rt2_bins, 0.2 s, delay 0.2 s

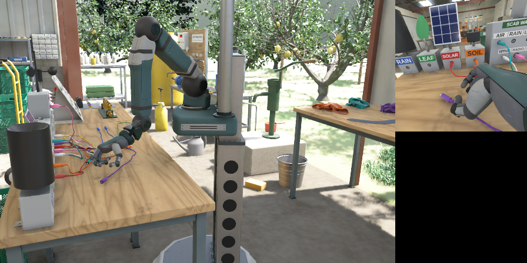R 377 379 36, -1 74 -67, 100 2 0, 13, tips 17 27 107, 18 67 108, 6 43 75. Base. Camera 65 1558 482, -1 -97 -25, -100 1 1

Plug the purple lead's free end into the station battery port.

0 127 140 119 128 128 132 221 128 128 128 128 128 128 128 128 128 128 128 128
